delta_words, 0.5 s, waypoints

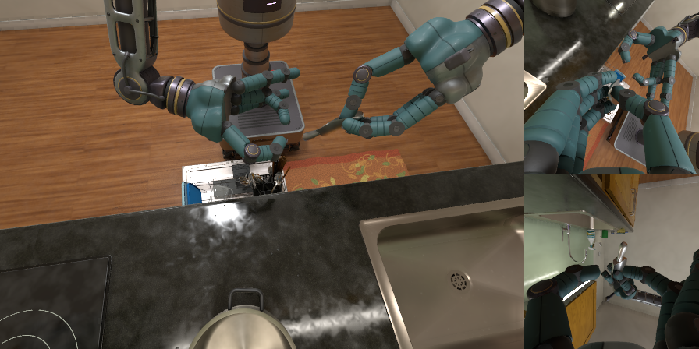R 73 484 360, 96 23 -19, 18 6 98, 44, tips 0 -38 208, 37 165 206, 0 35 210, -37 164 207. L 211 424 355, -70 69 -19, -59 -41 70, 0, tips 0 13 231, 37 -1 231, 0 -16 236, -37 0 230. Camera 1499, 2 89 45, 100 -3 0

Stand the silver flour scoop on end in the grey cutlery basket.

R left 91 up 7 near 5 tipaway 0 open 1t500500500i500499500m500500500r500499501 L left 66 down 105 away 46 tipnear 10 cw 23 tipright 16 close 1t500482492i500503498m500523490r500503498
